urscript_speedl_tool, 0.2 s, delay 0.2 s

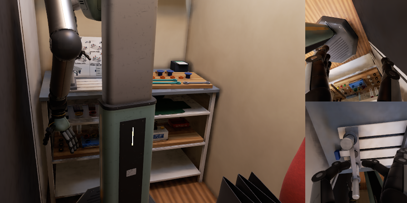R -470 337 1538, 0 100 2, 96 -1 29, 24, tips 0 -22 129, 23 99 132, 0 20 131, -23 102 129. L -391 630 1028, -2 100 -1, -98 -1 22, 126, tips 0 76 145, 23 -74 147, 0 -74 147, -23 -74 147. Base. Camera 1301, 2 35 94, 100 -6 0

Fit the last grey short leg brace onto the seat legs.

speedl(in_tool([-0.013, 0.283, -0.011, -0.02, 0.01, 0.57]), a=5) # right
rq_move(206) # right
set_thumb([0.000, 0.000, 0.000]) # right
set_index([0.000, 0.000, 0.000]) # right
set_middle([0.000, 0.000, 0.000]) # right
set_ring([0.000, 0.000, 0.000]) # right
speedl(in_tool([0.000, 0.000, 0.000, 0.00, 0.00, 0.00]), a=5) # left
rq_move(0) # left
set_thumb([0.000, 0.000, 0.000]) # left
set_index([0.000, 0.000, 0.000]) # left
set_middle([0.000, 0.000, 0.000]) # left
set_ring([0.000, 0.000, 0.000]) # left
set_base([0.000, 0.000, 0.00])
